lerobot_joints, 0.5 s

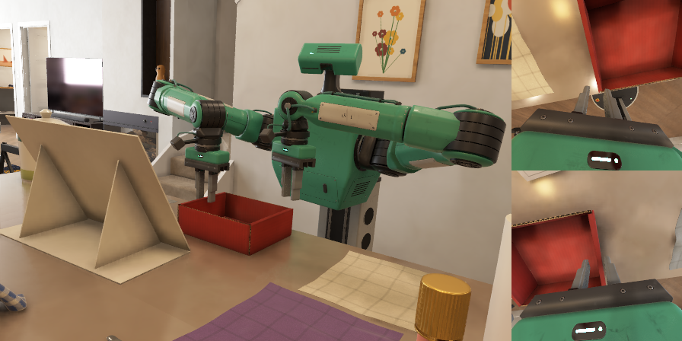R joints 108 19 -98 96 -73 86 -114, 551 -9 997, -1 -1 -100, 17 -99 1, 28. L joints 110 48 -91 123 108 -95 62, 450 187 1033, 1 1 -100, -23 -97 -1, 27. Torso joints 552. Base. Camera 1220 814 1286, -70 -68 -20, -70 71 6
{"right_j1.pos": 108.0, "right_j2.pos": 19.1, "right_j3.pos": -98.3, "right_j4.pos": 96.5, "right_j5.pos": -73.4, "right_j6.pos": 86.3, "right_j7.pos": -114.3, "right_grip.pos": 25, "left_j1.pos": 109.9, "left_j2.pos": 48.5, "left_j3.pos": -90.6, "left_j4.pos": 123.2, "left_j5.pos": 108.3, "left_j6.pos": -94.9, "left_j7.pos": 62.3, "left_grip.pos": 24, "t1.pos": 551.9, "forward.pos": 0.0, "left.pos": 0.0, "turn_left.pos": 0.0}

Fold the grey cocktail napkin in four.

{"right_j1.pos": 109.7, "right_j2.pos": 17.1, "right_j3.pos": -97.1, "right_j4.pos": 90.8, "right_j5.pos": -71.2, "right_j6.pos": 89.1, "right_j7.pos": -112.0, "right_grip.pos": 25, "left_j1.pos": 110.8, "left_j2.pos": 44.8, "left_j3.pos": -91.7, "left_j4.pos": 122.8, "left_j5.pos": 109.0, "left_j6.pos": -93.3, "left_j7.pos": 70.4, "left_grip.pos": 24, "t1.pos": 552.7, "forward.pos": 0.1, "left.pos": 0.1, "turn_left.pos": 0.0}
